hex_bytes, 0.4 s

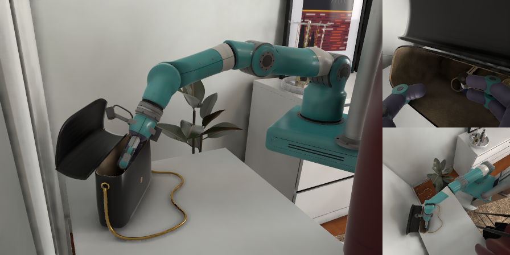R -141 346 577, -38 78 -50, -17 48 86, 44, tips 0 -30 108, 10 28 109, -10 29 109. Camera 449, 1 39 92, 100 -3 0

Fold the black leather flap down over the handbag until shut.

83D7DE74A83F82B7DC8F88007F280080081680C80080D807
